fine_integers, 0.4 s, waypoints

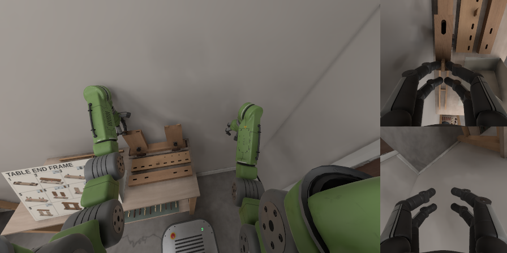R 531 -357 1068, 32 -12 -94, 55 83 8, 29, tips 18 -23 147, 18 22 146, -18 23 146, -18 -23 147. L 625 294 1100, 2 2 -100, -100 0 -2, 9, tips 18 11 147, 18 -14 147, -18 -8 146, -18 9 146. Base. Camera 111 -14 1665, 65 -11 -75, -17 -98 0
53082,-35743,106761,8218,26723,-289,2944,1813,-2295,14664,1842,2249,14643,-1842,2265,14643,-1842,-2250,14658,62466,29405,110041,-22024,21943,40,882,1843,1115,14713,1842,-1367,14694,-1842,-776,14619,-1842,896,14601,0,0,0

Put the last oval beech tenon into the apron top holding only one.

53116,-35719,106767,8220,26725,-278,2981,1868,-2375,14602,1842,2244,14594,-1842,2257,14648,-1842,-2255,14653,62304,29989,112155,-21220,22598,288,2078,1843,1873,14612,1842,-1907,14645,-1842,-1738,14619,-1842,1760,14599,-8,9,1
